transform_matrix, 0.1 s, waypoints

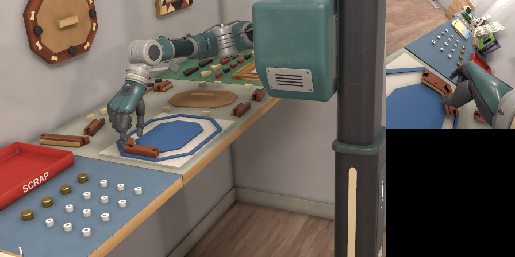R 442 170 56, 5 4 -100, -3 100 4, 32, tips 15 14 124, 15 79 125, 6 43 74, -10 41 66, -22 39 60. Base. Camera -379 1159 577, 50 -78 -38, -86 -50 -9
matrix: -0.998 -0.035 0.045 0.442 -0.033 0.999 0.042 0.170 -0.047 0.041 -0.998 0.056; gripper: 0.032; thumb: 0.015 0.014 0.124; index: 0.015 0.079 0.125; middle: 0.006 0.043 0.074; ring: -0.010 0.041 0.066; little: -0.022 0.039 0.060
base: 0.000 0.000 0.000

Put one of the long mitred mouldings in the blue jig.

matrix: -0.982 -0.078 0.174 0.525 -0.072 0.997 0.036 0.172 -0.176 0.023 -0.984 0.054; gripper: 0.031; little: -0.021 0.039 0.059
